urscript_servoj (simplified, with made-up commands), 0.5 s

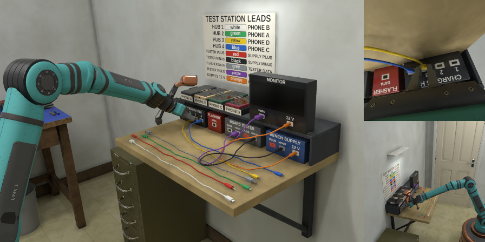R joints -18 24 89 -46 24 57, 1002 241 43, 78 -5 -63, 7 100 0, 15. Camera 67 -878 535, 59 74 -33, 77 -64 -7
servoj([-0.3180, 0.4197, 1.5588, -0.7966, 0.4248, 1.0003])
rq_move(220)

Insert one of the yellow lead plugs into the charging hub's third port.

servoj([-0.3121, 0.4425, 1.5257, -0.7750, 0.4279, 0.9741])
rq_move(255)
